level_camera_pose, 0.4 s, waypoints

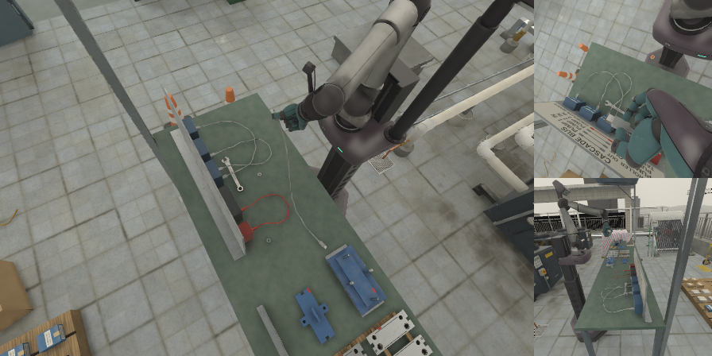R 57 691 543, -83 55 6, 50 70 52, 4, tips 20 33 106, 18 59 108, 7 45 62, -10 43 56, -22 42 51. Base. Camera 1227, 4 90 43, 100 -5 0
R514673386417555506550570552004t500500500i500500500m500500500r500500500l500500500 B500500500

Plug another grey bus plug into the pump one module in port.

R514673386417555506549570552000t499508496i502491495 B507417501
